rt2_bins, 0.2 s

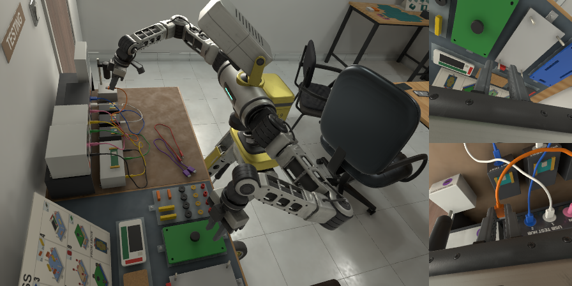R 513 -333 151, 37 -5 -93, 12 99 0, 15. L 294 448 182, 25 7 -97, -26 97 0, 26. Base. Camera 523 797 902, -32 -65 -69, -94 30 15

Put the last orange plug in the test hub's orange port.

0 153 130 123 128 128 141 255 128 128 128 128 128 128 194 128 128 128
